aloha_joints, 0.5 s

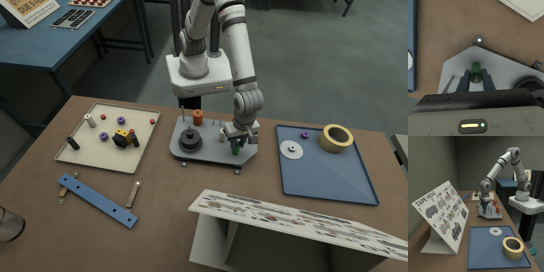R joints -6 31 105 0 43 3, 584 54 88, 1 0 -100, 6 -100 0, 26. Torso joints 585. Base. Camera 980 -186 721, -59 16 -79, 24 97 2
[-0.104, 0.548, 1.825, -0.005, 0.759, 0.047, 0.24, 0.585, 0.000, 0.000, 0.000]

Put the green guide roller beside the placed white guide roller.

[-0.105, 0.548, 1.828, -0.005, 0.757, 0.048, 0.37, 0.585, 0.000, 0.000, 0.000]
